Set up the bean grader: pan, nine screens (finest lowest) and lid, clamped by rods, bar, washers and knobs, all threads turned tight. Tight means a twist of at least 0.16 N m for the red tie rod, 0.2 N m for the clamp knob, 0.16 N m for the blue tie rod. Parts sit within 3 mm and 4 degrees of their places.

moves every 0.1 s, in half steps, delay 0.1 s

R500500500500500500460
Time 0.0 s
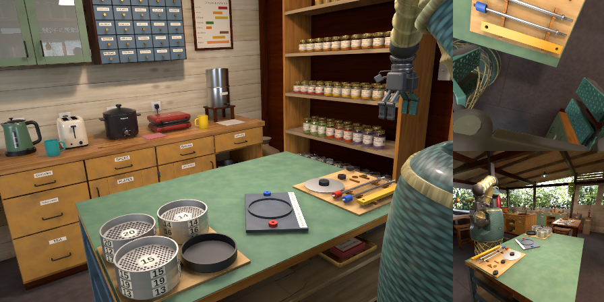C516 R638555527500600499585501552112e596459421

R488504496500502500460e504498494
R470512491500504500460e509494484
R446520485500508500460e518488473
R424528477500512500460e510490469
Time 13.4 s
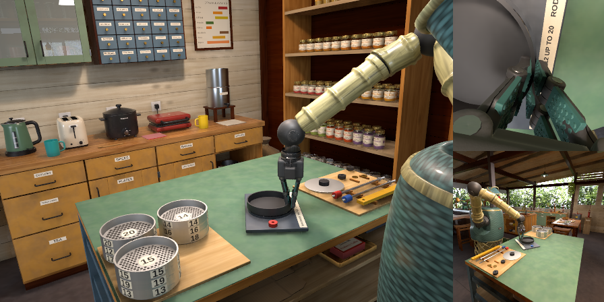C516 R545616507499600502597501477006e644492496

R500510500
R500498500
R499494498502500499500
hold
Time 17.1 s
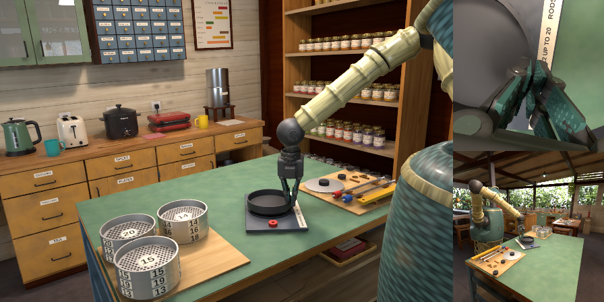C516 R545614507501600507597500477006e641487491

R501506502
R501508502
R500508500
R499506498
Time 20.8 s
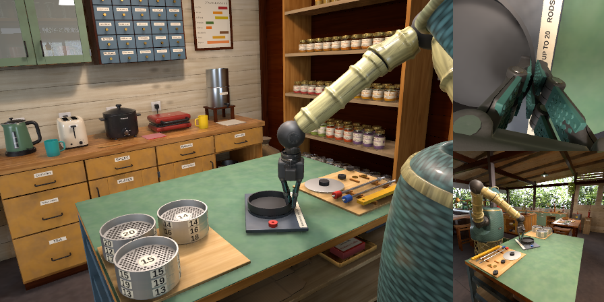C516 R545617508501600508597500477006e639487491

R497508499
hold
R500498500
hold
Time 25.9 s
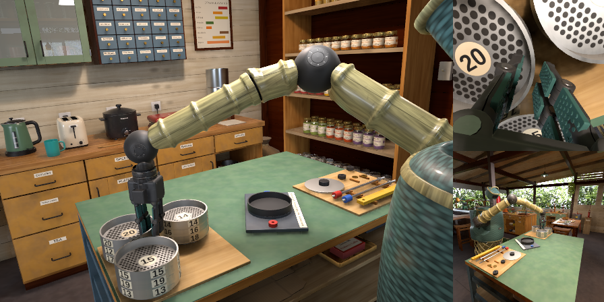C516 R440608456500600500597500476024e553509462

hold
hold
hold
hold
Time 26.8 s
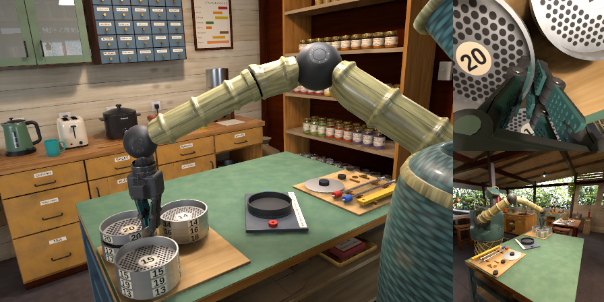C516 R440603456500600500597500476006e554506461

R571452484
R592470479
R601480474
R603484473e582442512
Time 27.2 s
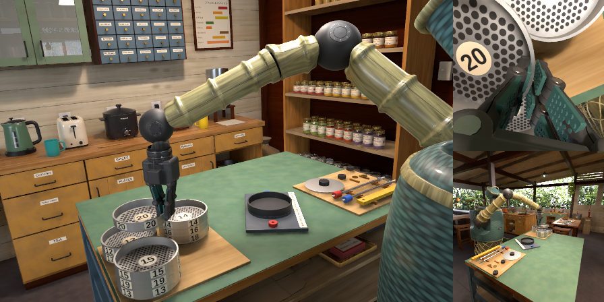C516 R455594452500600501597500476006e567494462

R605492474e581450514
R605504479e577456509
R603514479498500501500e574462506
R599524481e565468505
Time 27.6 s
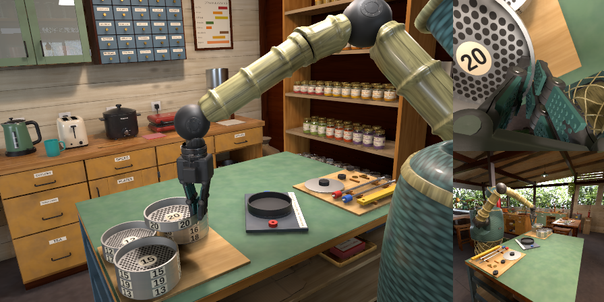C516 R477592447499600501597501476006e584482463

R582538486500500500500e542480505
R560556490e516494505
R530576494e485512505
R509586497e461524505
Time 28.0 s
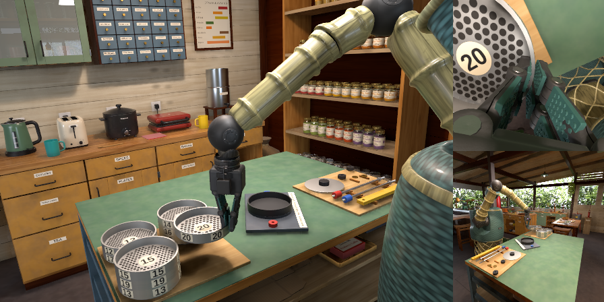C516 R495601443499600500597501476006e593477464

R500574500e461522503
R500552500e472516499
R502524499
R502506499
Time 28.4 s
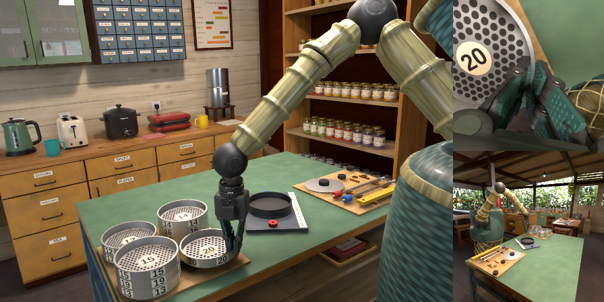C516 R496617443500600500597500476006e586482465

R500498500
hold
hold
R500502500
R500506500
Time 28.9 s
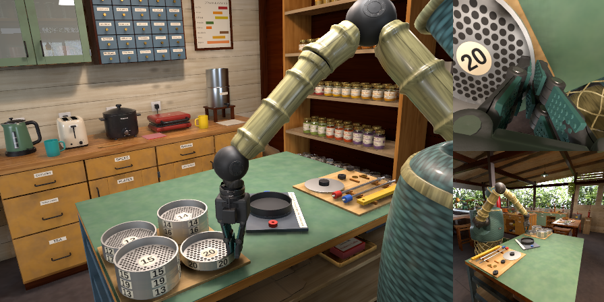C516 R497618443499600500597501476006e585482465

R498508501501500502500
R498506501
R499506498
R501506497
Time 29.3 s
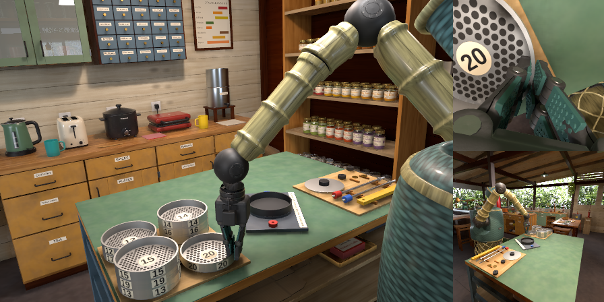C516 R496620443499600501597501476006e584483465

R500498500
hold
hold
hold
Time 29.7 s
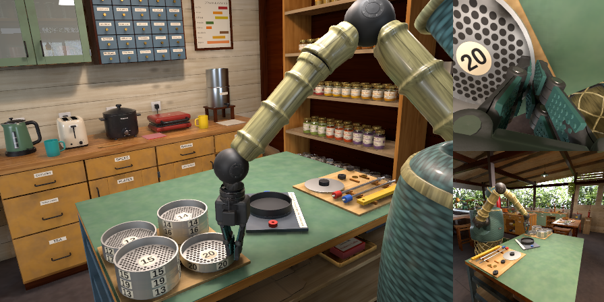C516 R496620443499600501597501476006e584483465

hold
hold
R502500499500500500518
hold
hold
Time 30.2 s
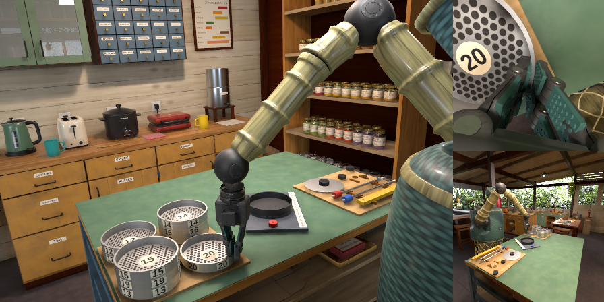C516 R496620443499600500597501476011e584483465

hold
hold
R499486498
R499466498
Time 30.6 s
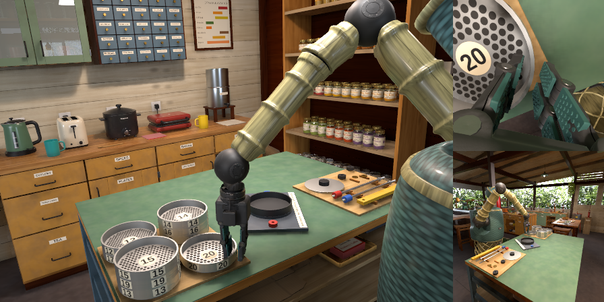C516 R496619443499600501597501476024e584483464

R488448502
R473442507e515494506
R447454512e491510510
R421472517e461526505
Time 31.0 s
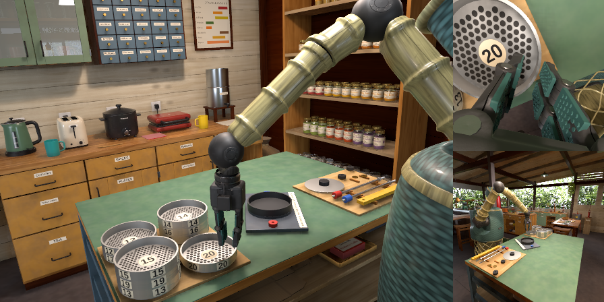C516 R492608444499600501597501476024e588480464

R403482521499500498500e445536500
R400486522e438542498
R402486521e437542496
R402484521e437544494
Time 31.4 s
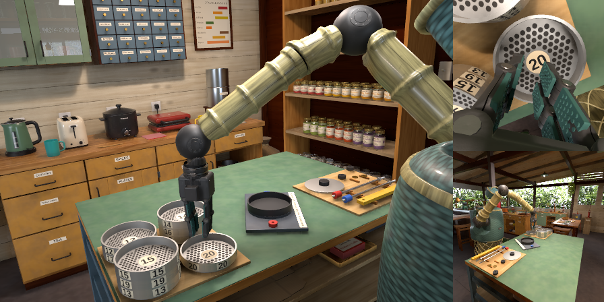C516 R472604449500600500597500476024e577487465

R400484522e435546491
R400486522e434550487
R409492519e438550486
R423498516
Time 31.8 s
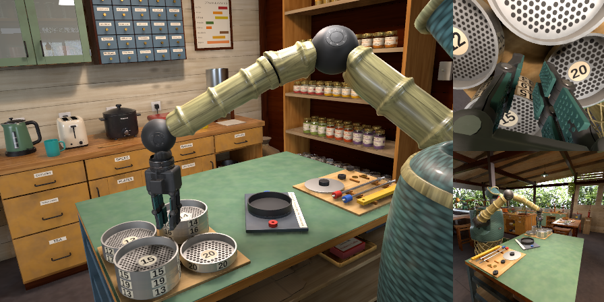C516 R450600454500600500597500476024e563498463

R447512512
R470526506
R488524502
R498510501
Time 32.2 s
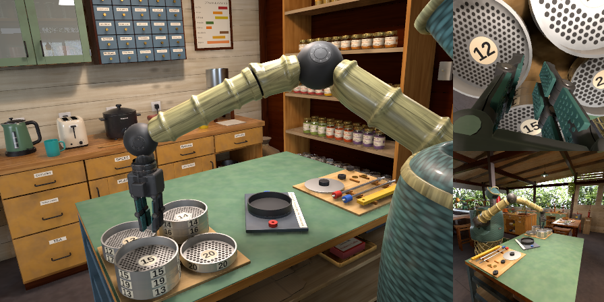C516 R440604456500600500597500476024e554507461

hold
R502500499500500500500
R500500500
hold
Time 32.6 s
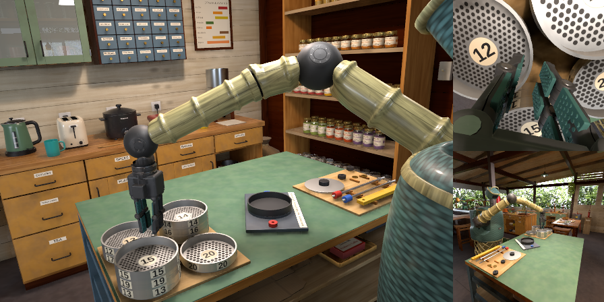C516 R440604456500600500597500476024e553507461

R500512500
R500530500
R498542501e490520508
R498542501e491520510
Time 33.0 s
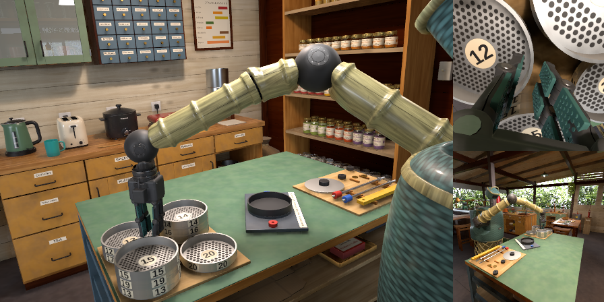C516 R440609456500600500597500476024e553508461

R500526500
R502510499
hold
R500498500500500500476
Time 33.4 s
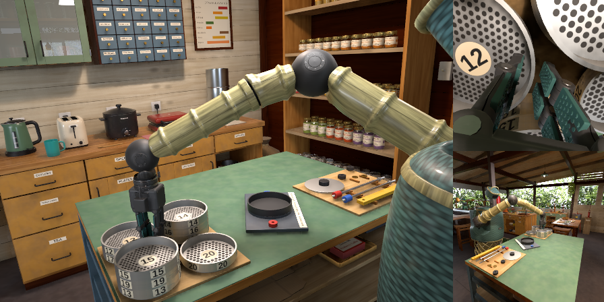C516 R440614456500600500597500476024e551511462

hold
hold
hold
hold
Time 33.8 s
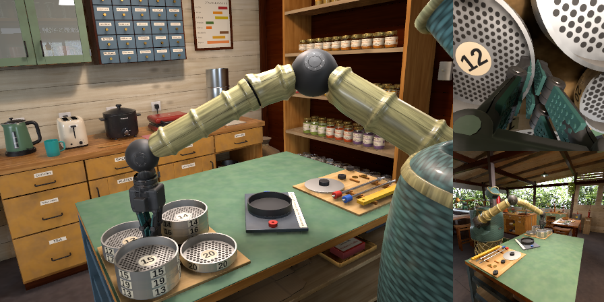C516 R440614456500600500597500476006e551511462

hold
R500478500
R502452499
R505428502e520470495
R513418506e530466500
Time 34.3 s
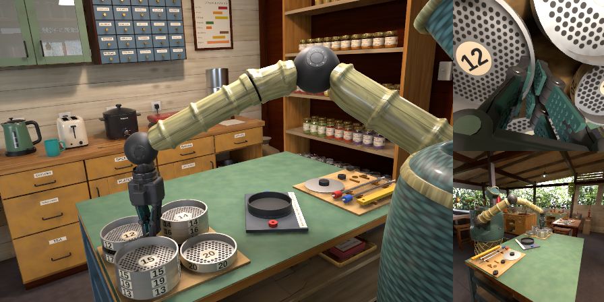C516 R440607456500600500597500476006e552509462

R536438517e544460512
R561466530e558458527
R581486540e573458538
R594494546e580460542
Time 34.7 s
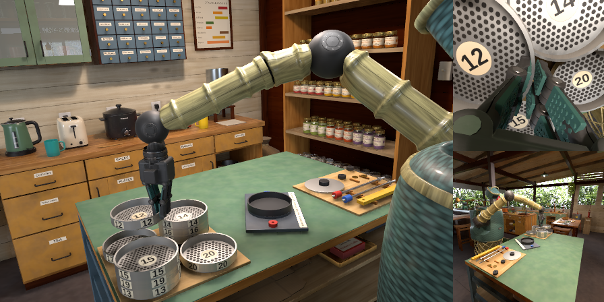C516 R450596461500600500597500476006e561500464

R599496548500500500500e584462541
R599496548e585464538
R599498546e585470536
R597498547e586474534
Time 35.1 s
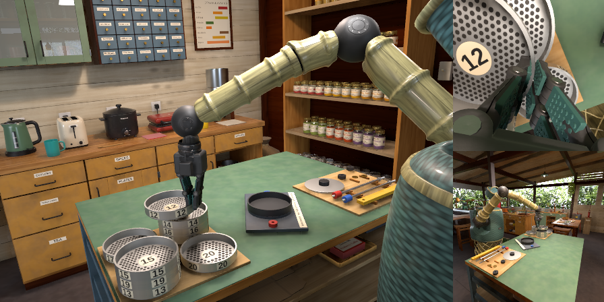C516 R472596471500600500597500476006e580492473

R597498549e587478531
R597498549e588480529
R597502549e590484528
R597504549e589486526
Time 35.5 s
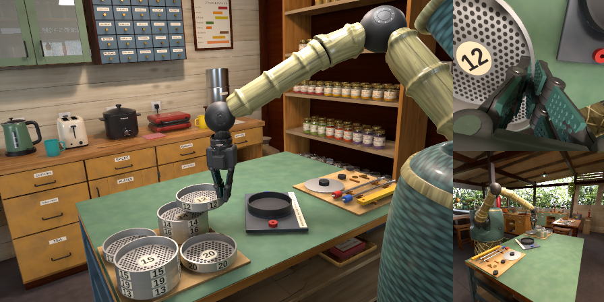C516 R493596482499600500597501476006e599487480

R597506549e589490524
R597506549e590494522
R595508550501500502500e590498522
R595510550e589500520
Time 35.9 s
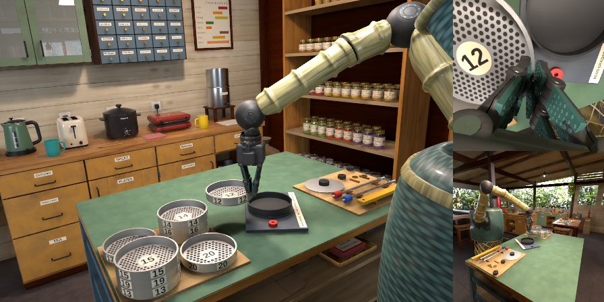C516 R515598492499600500597501476006e619485486

R595512550e589504518
R593514548e586508515
R588518546e579510513
R578524541e566514513
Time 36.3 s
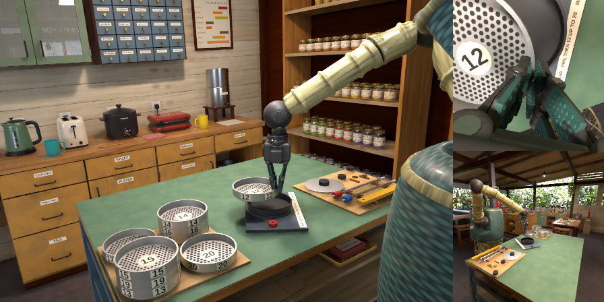C516 R536601503498600500597501476006e639486490

R550530527e536514513
R522534514e510512509
R505524502e498506505
hold
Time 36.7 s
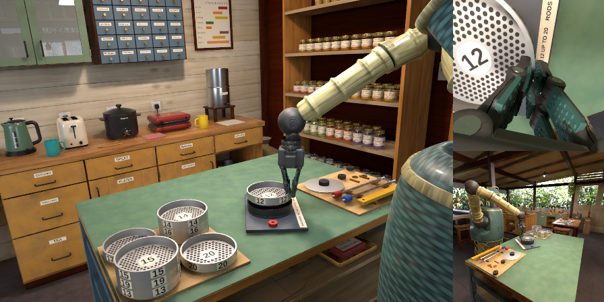C516 R545608508499600500597501476006e648489493

hold
hold
R498500501501500502500
R500502500
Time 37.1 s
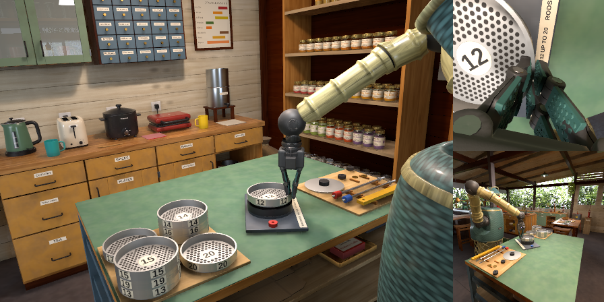C516 R545608508499600500597501476006e648489493

R500504500
R500508500
R500508500
R499508498
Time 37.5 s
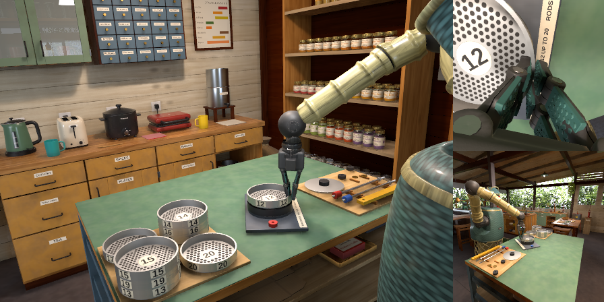C516 R545610508499600500597501476006e647489493

R499506498
R500508500
R500506500
R500498500
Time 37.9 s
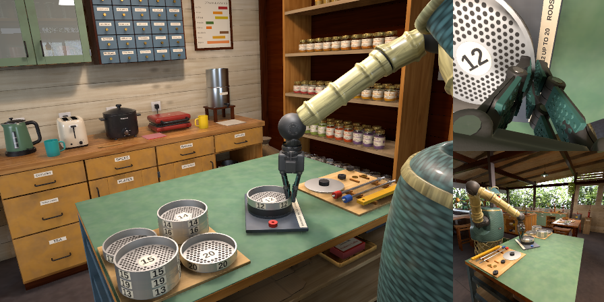C516 R545612508499600500597501476006e646490494

hold
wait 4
R499500498500500500518
hold
hold
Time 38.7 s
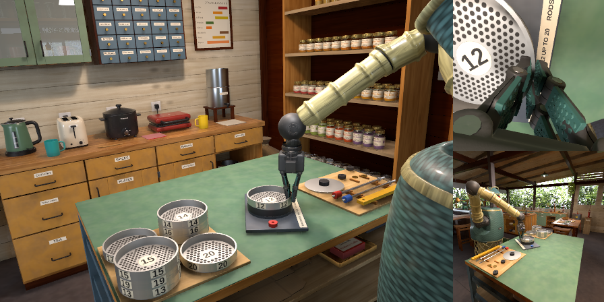C516 R545612508499600500597501476008e646490493

hold
R500498500
R500484500
R497462499
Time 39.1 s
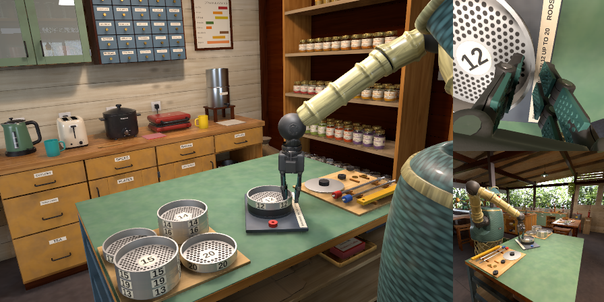C516 R545612508499600500597501476024e646490493

R490448489
R477446476e498480482
R457460456e473482482
R440480438e444480479
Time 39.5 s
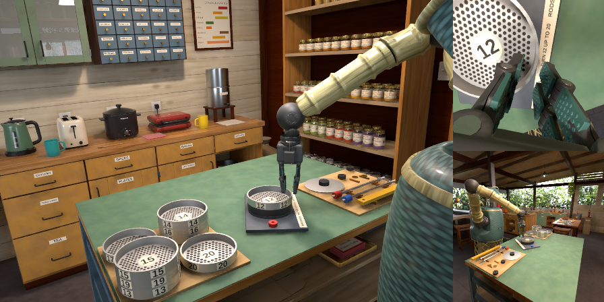C516 R543602506498600500597502476024e647486490

R428492427e427480479
R425494422e422484476
R426494422e423486474
R427494424500500500500e423488474
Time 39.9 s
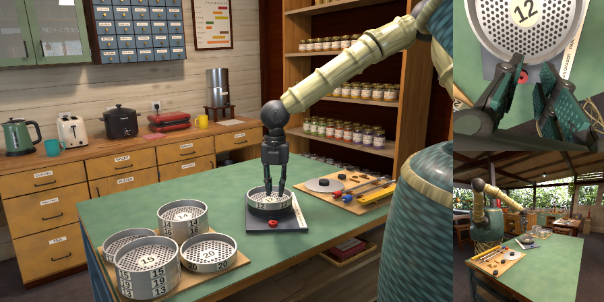C516 R528598491499600501597501476024e633481485

R425494422e423490472
R425496422e424494469
R425494422498500501500e425496467
R426492422e427496466
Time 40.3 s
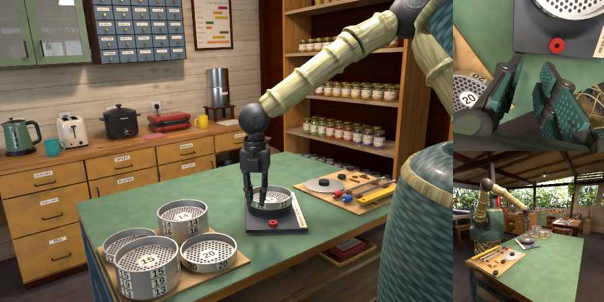C516 R512597474500600501597501476024e615479478

R426494422e428498463
R427494424e428502463
R425494424e429504461
R425494424e429506459
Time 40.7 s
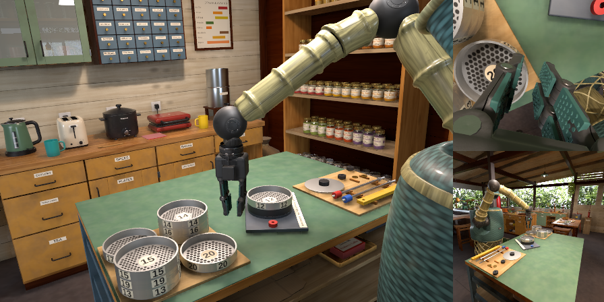C516 R495596457500600501597500476024e599479469

R427496424e431510458
R426494422e430512457
R427494424e431514454
R427494424500500500500e432516451
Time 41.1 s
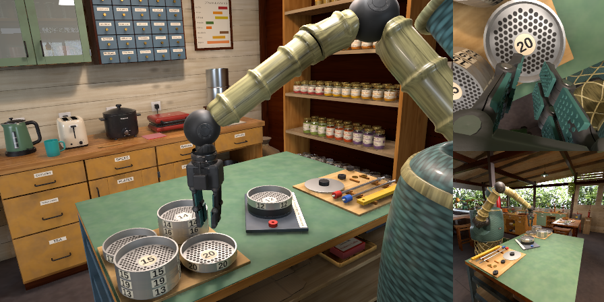C516 R479595440500600500597500476024e583480460

R433498428e438518456
R440504436e444518460
R457516456
R478530478
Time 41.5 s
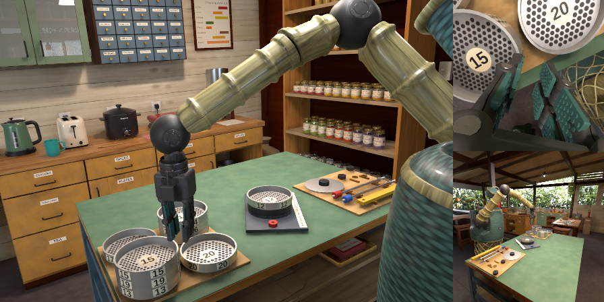C516 R464594425501600501597500476024e569484450

R493526492
hold
hold
hold
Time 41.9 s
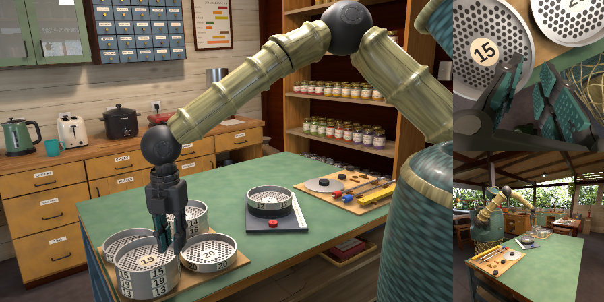C516 R461599421500600500597500476024e564487447

R501518502
R503536501e489516510
R502542499e488526525
R500534500e488530534
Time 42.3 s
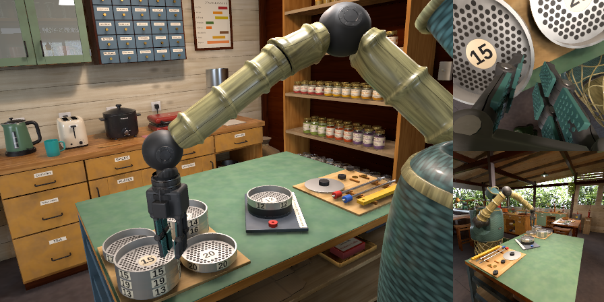C516 R461603421500600500597500476024e563488448

R500520500
hold
hold
R500500500500500500476
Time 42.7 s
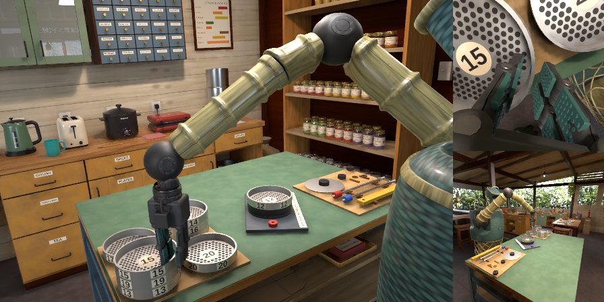C516 R461607421500600500597500476024e561492452

hold
hold
hold
hold
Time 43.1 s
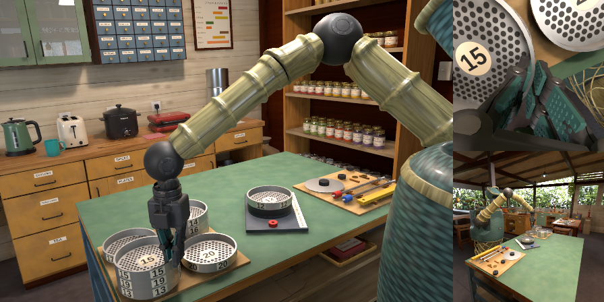C516 R461608422500600500597500476006e561492452

hold
R501476502
R496456508
R484456527e511498513
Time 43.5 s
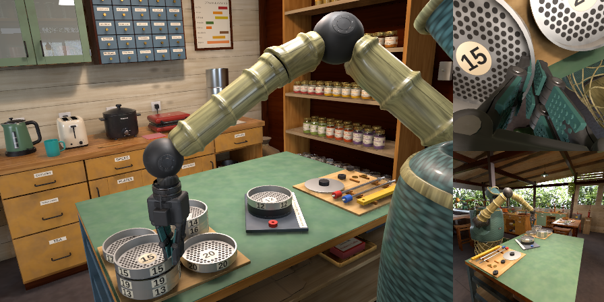C516 R461604422500600500597500476006e562491452

R470470548e502514523
R455488571e491528529
R447500586501500502500e481540532
R445508593e477546531
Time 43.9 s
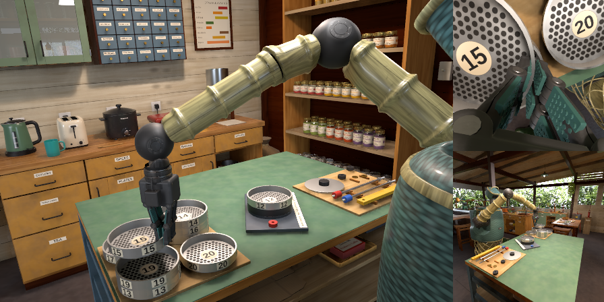C516 R453599434501600500597499476006e562494456

R445510591501500504500e476548527
R450520581
R458532563
R474542536
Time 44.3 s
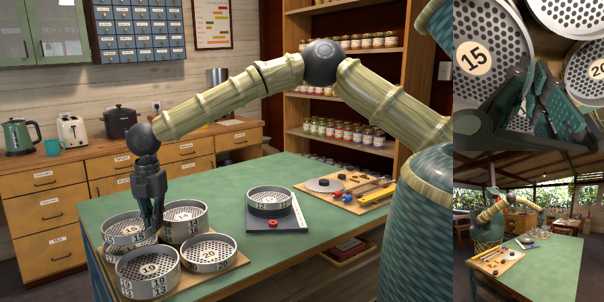C516 R442603453500600499597500476006e556505463

R490544514
R499526503e496510508
hold
R500498500501500502500
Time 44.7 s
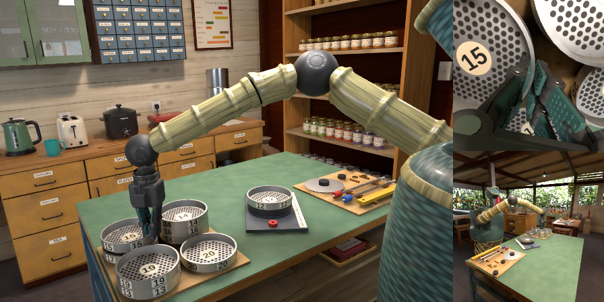C516 R440610456500600500597501476006e553511465

hold
R499498498501500502500
R502502499
R502504499
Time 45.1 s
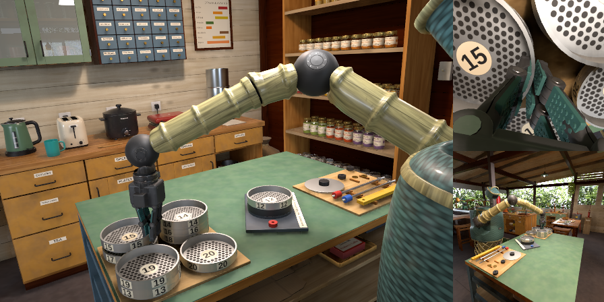C516 R440610456499600501597501476006e553511465

R500506500
R500508500
R500508500
R499506498
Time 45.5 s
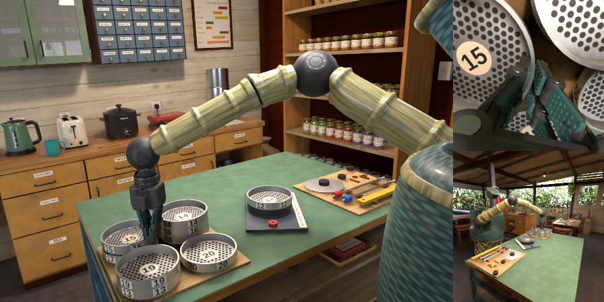C516 R440612456499600500597501476006e552512465

R499506498
R502506499
R502504499
hold
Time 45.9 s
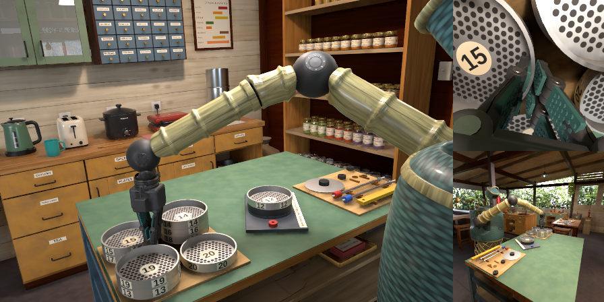C516 R440614456499600501597501476006e552512465

hold
R500498500
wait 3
R500500500500500500518
hold
hold
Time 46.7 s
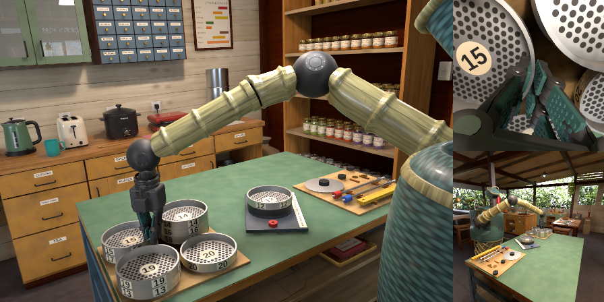C516 R440614456499600500597501476008e552512465

hold
R499492498
R501472497
R506454492
